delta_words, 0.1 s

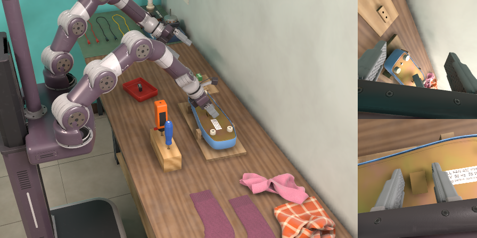R 148 1109 1536, 55 82 15, 28 -2 -96, 46. L 22 984 1838, 79 58 -18, 53 -80 -28, 94. Base. Camera 1206, 0 60 80, 100 -1 0

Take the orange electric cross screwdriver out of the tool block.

R left 5 up 12 near 1 L right 0 open 1 B500500500
